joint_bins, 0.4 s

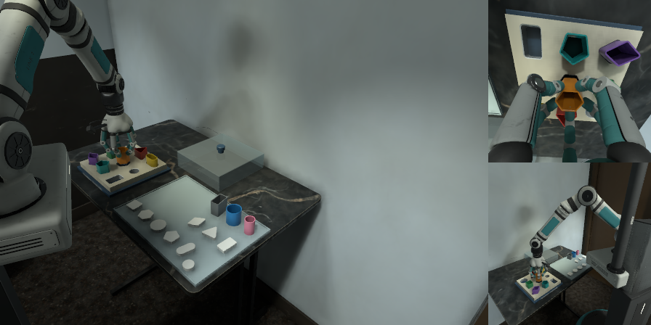R joints -64 44 97 0 39 -1, 309 505 837, 0 0 -100, 44 90 0, 39, tips 0 -27 147, 27 -8 147, 16 23 146, -16 23 147, -26 -8 146. Torso joints 681. Base. Camera 255 -662 1455, 37 77 -51, 91 -41 4

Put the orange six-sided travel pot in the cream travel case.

127 132 127 128 125 132 39 128 128 128 128 128 128 128 128 128 128 128 128 128 128 128 128 128 128 128
